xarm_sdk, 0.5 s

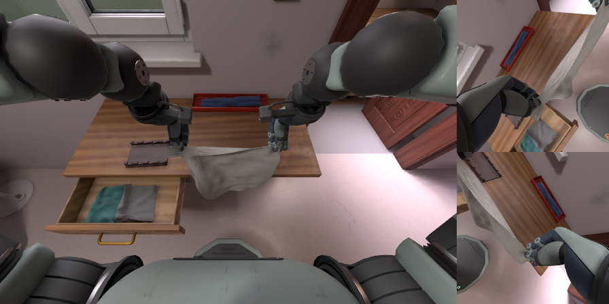R 350 -110 1076, -39 0 -92, 91 14 -39, 0, tips 13 41 103, 20 45 106, 2 39 104, -10 38 102. L 349 110 1077, -38 0 -92, -91 19 38, 0, tips 13 -40 101, 16 -50 105, 3 -47 104, -11 -45 102. Base. Head 0 57. Camera 121 0 1411, 54 0 -84, 0 -100 0
right.set_servo_cartesian([349.8, -109.9, 1075.7, -157.1, -3.1, 97.3])
right.set_gripper_position(0)
right.move_thumb(13.5, 40.6, 103.0)
right.move_index(19.9, 44.5, 106.3)
right.move_middle(2.2, 38.5, 104.4)
right.move_ring(-10.5, 38.0, 102.3)
left.set_servo_cartesian([349.2, 110.5, 1077.0, 157.9, -4.3, -100.0])
left.set_gripper_position(0)
left.move_thumb(13.4, -39.7, 101.4)
left.move_index(16.3, -50.4, 104.9)
left.move_middle(2.9, -46.9, 104.0)
left.move_ring(-10.7, -44.7, 102.3)
base.move(0.0, 0.0, 0.0)
head.move(0.0, 57.1)

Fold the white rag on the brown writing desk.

right.set_servo_cartesian([335.3, -109.9, 994.5, -154.6, -3.3, 97.1])
right.move_thumb(16.5, 63.2, 90.2)
right.move_index(15.3, 23.8, 96.4)
right.move_middle(4.4, 31.7, 100.6)
right.move_ring(-10.5, 37.9, 102.3)
left.set_servo_cartesian([336.7, 109.5, 995.3, 155.6, -4.7, -99.8])
left.move_thumb(16.2, -57.0, 92.2)
left.move_index(16.5, -35.1, 98.7)
left.move_middle(3.5, -42.5, 101.7)
base.move(0.0, 0.2, 0.0)
